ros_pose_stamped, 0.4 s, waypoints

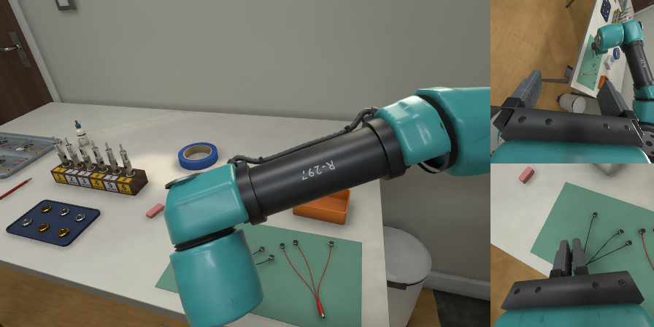R 819 86 837, 48 -55 -68, -75 -66 0, 7. L 454 312 1029, 79 -15 -60, 28 -78 56, 94. Camera 599 346 1236, 40 -74 -55, -90 -43 -8
right_pose: {position: {x: 0.8192, y: 0.0864, z: 0.8366}, orientation: {x: 0.835, y: -0.379, z: 0.363, w: 0.164}}
right_gripper: {position: 0.0066}
left_pose: {position: {x: 0.4536, y: 0.3122, z: 1.0290}, orientation: {x: 0.856, y: 0.259, z: 0.397, w: 0.208}}
left_gripper: {position: 0.0940}

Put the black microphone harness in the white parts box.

right_pose: {position: {x: 0.8260, y: 0.0739, z: 0.9571}, orientation: {x: 0.859, y: -0.317, z: 0.379, w: 0.139}}
right_gripper: {position: 0.0003}
